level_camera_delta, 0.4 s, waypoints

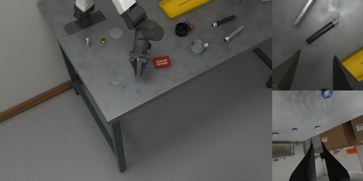R -10 1168 768, -12 64 -76, 99 0 -16, 20. L 411 1123 1136, -2 99 -16, -93 4 36, 75. Camera 1232, -1 86 51, 100 2 0

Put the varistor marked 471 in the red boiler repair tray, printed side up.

R497525465516498498499 L500500500
